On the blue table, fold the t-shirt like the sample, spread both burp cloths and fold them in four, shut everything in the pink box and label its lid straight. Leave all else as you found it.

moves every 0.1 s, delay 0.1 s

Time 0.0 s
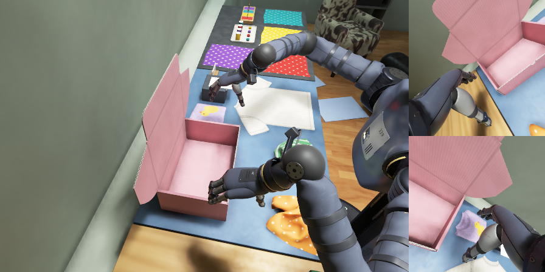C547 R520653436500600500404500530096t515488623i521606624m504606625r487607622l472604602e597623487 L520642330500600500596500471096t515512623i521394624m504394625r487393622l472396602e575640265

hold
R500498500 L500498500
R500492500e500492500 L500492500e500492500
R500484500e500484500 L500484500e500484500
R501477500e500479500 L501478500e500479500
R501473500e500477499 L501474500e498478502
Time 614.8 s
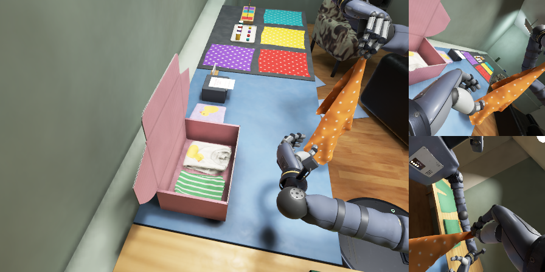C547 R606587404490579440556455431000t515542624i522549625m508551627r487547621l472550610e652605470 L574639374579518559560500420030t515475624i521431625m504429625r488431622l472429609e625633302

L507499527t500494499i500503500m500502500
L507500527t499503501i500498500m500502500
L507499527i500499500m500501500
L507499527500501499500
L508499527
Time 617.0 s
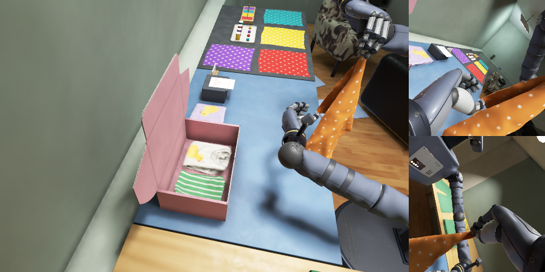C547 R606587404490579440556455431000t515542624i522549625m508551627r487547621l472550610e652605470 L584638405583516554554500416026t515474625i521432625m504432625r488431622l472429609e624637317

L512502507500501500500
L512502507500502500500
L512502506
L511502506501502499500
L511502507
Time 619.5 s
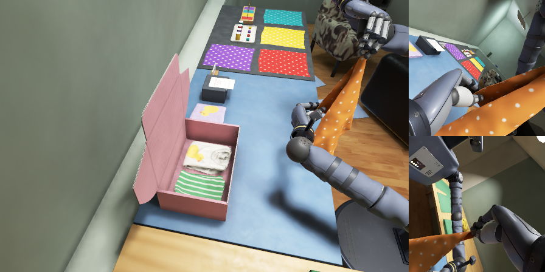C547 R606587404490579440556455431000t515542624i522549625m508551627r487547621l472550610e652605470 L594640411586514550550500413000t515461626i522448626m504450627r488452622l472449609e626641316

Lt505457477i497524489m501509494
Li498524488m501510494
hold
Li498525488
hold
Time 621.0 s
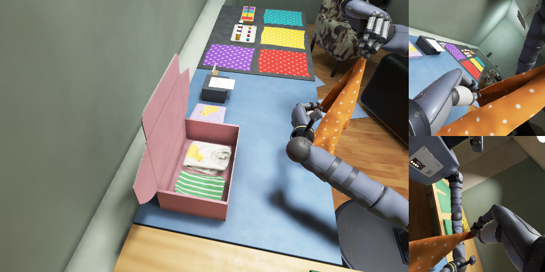C547 R606587404490579440556455431000t515542624i522549625m508551627r487547621l472550610e652605470 L594640411586514550550500413000t514452624i522447627m502450625r488453622l472451609e626641316

hold
hold
hold
hold
hold
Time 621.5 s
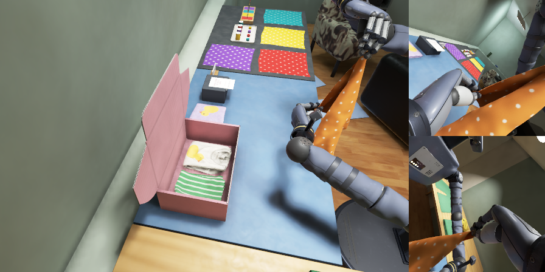C547 R606587404490579440556455431000t515542624i522549625m508551627r487547621l472550610e652605470 L594640411586514550550500413000t514452624i522447627m502450625r488453622l472451609e626641316

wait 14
Lt506466480i497525488
Lt504478488i498516493m502504497r499496500l499495501
Lt502503498i499499498m502489501r499488501l498488501
Lt501521501i499486499m502483501r499483500l499481501
Lt501524502i499484499m501483500r500482500l500486500
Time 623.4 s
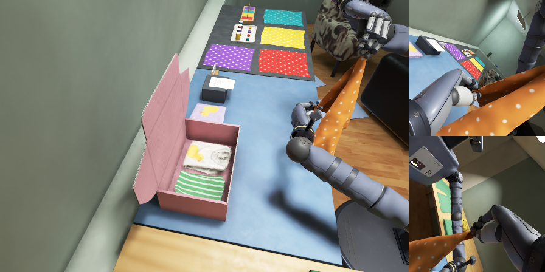C547 R606587404490579440556455431000t515542624i522549625m508551627r487547621l472550610e652605470 L594640411586514550550500413000t515452623i523446626m502448625r487448622l471446610e626641316

Lt501525502i498485499m502486500r501489499
Lt500510500i498490498r501494500l502495499
Lt500501500i498494499m501498500
Li499497500m500501500
Lt500490499i500500501r500501500l500501500
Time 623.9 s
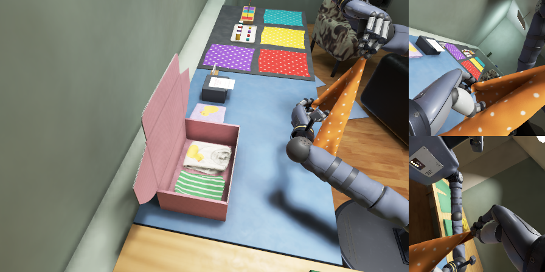C547 R606587404490579440556455431000t515542624i522549625m508551627r487547621l472550610e652605470 L594640411586514550550500413036t515478624i521427624m504428625r488430622l473429609e626641316

Lt501481496i500508500m500504499l500501500
Lt500501500i501501501m500502500r500500499l500499500
Li501503500r500499500
hold
Li500502500
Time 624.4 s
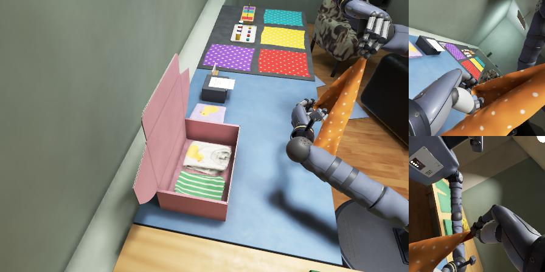C547 R606587404490579440556455431000t515542624i522549625m508551627r487547621l472550610e652605470 L594640411586514550550500413026t515471624i521429625m504431625r488431621l473429609e626641316

hold
hold
hold
L486498493500498500500t500507500i500493500m500493500r500493500l500493500
L472497487500496500500t500508500
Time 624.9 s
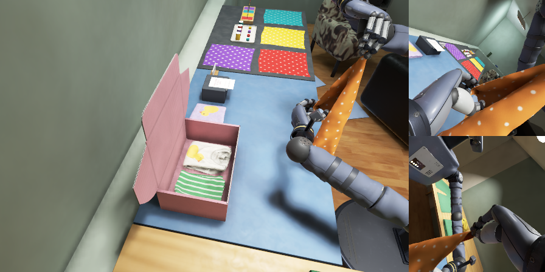C547 R606587404490579440556455431000t515542624i522549625m508551627r487547621l472550610e652605470 L594640411586514550550500413029t515475624i521431625m504431625r488430622l473428609e626641316

L470497482500495500500t500506500
L475498480500495500500
R500500500500503500500 L481498474500493500500e499496482
R501499500500506500500 L487499470500492500500
R501499501500508499500e508501513 L489500465500492500500
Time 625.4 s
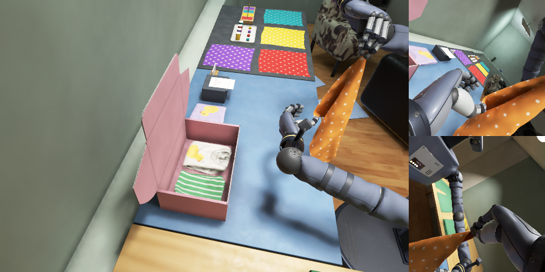C547 R605587404489579440555455430000t515542624i522549625m508551627r487547621l472550610e652605470 L581639401581514558558500419043t515482624i521424625m504424625r488423622l473421609e625637314

R500500501499508499500 L489500463500492500500
R500500503499508500500 L490500464500492500500
R499500503500508500500 L491500467500492500500
R499499502500510500500 L494500473500491500500
R499500502500512500500 L497500478500490500500e513504470
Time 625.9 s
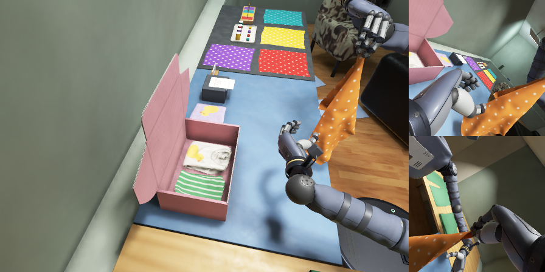C547 R605587405480579442544454423000t515543624i522549625m508551627r487547621l472550610e656607477 L574639383571514570570500429044t515483624i521424625m504424625r488423622l473421609e629640297

R498500502500514500500 L500500481501488499500e516505468
R496500503499515500500 L503500483502487499500e519507467
R495499503499515501500 L506501484502487499500
R494500503500516501500 L507502484501487499500
R493500503500516500500 L509501485501487500500
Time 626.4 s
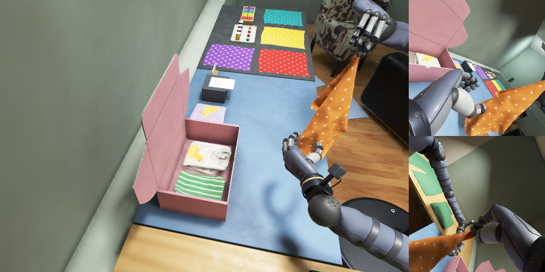C547 R602587407466579449523454414000t515543624i522549625m508551627r487547621l472550610e662608484 L574639373553512584584500446044t515483624i521424625m504424625r488423622l473421609e638643280

R492500504499516500500 L510500486502487500500
R491499504499516501500 L511501487502486499500
R491499503499516501500 L512501488501486499500
R492500502500516500500e509491508 L513501490501487499500
R492500502500516500500e511489509 L513502492502487499500
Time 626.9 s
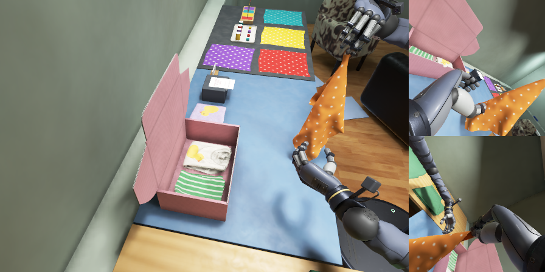C547 R597587409452578461496453412000t515543624i522549625m508551627r487547621l472550610e667607490 L579640366530510595595500470044t515483624i521424625m504424625r488423622l473421609e651644265

R491500502500516501500 L513502494502487500500
R492500501500516501500 L513501495501488500500
R493499501500516501500 L513501497501488500500
R493500500500516501500 L513500499502489500500
R493500500500516501500 L514500501503489500500
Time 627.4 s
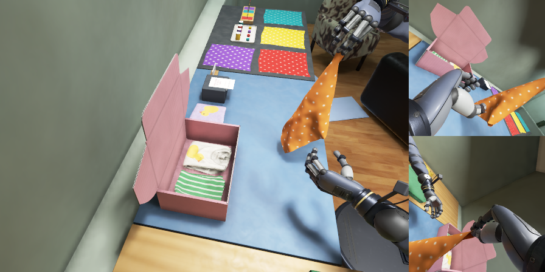C547 R592587410442578477470453417000t515543624i522549625m508551627r487547621l472550610e671601493 L585640363506507600600500494044t515483624i521424625m504424625r488423622l473421609e659638254

R493500500500515501500 L515501501502489500500
R493500499500515502500 L515502502502489500500e502491496
R493499499500516502500 L515501503502489501500
R493500499499516501500 L516502505502489501500
R493500498500516501500 L516501506502489500500
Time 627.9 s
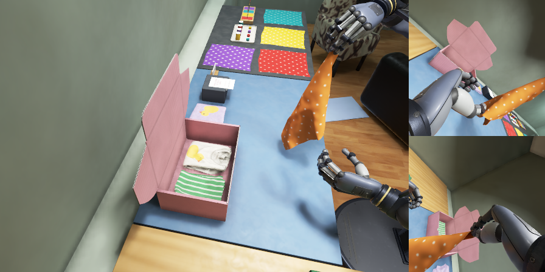C547 R588587411436577495449452429000t515543624i522549625m508551627r487547621l472550610e670596491 L592641363485503599599501515044t515483624i521424625m504424625r488423622l473421609e661631251

R492500499500516502500 L515501507502489500500
R492500499500516502500 L515501507501489500500
R493500498500516501500 L514502508502489500500
R493499498500516501500 L513501508502489501500
R493500498500516501500e489489484 L512501509502488501500
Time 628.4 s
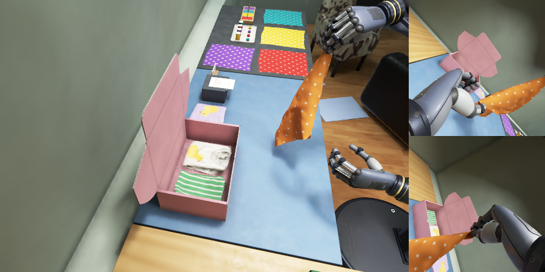C547 R584587411435575513431450447000t515543624i522549625m508551627r487547621l472550610e665592485 L599641367465500594594500535044t515483624i521424625m504424625r488423622l473421609e658637255

R493500498500516501500 L510501510502488501500
R493500499501516501500 L508501510502490500500
R493500499501516502500 L507501511502490501500
R494500498501516502500 L507501512502490502500
R494501498502516501500 L506501513501491501500e490521529
